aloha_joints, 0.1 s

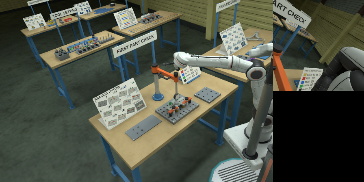R joints -59 11 76 -91 101 53, 540 381 433, 38 -14 -91, 84 -35 40, 0, tips 30 63 114, 25 67 177, 9 62 105, -14 57 94, -32 55 85. Torso joints 475. Base. Camera -709 918 1211, 81 -13 -57, -25 -96 -14
[-1.037, 0.190, 1.322, -1.596, 1.762, 0.917, 0.00, 0.030, 0.063, 0.114, 0.025, 0.067, 0.177, 0.009, 0.062, 0.105, -0.014, 0.057, 0.094, -0.032, 0.055, 0.085, 0.475, 0.000, 0.000, 0.000]

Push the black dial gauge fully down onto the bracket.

[-1.101, 0.138, 1.330, -1.651, 1.872, 0.857, 0.00, 0.030, 0.063, 0.115, 0.025, 0.068, 0.177, 0.009, 0.062, 0.105, -0.014, 0.057, 0.094, -0.031, 0.055, 0.085, 0.475, 0.000, 0.000, 0.000]
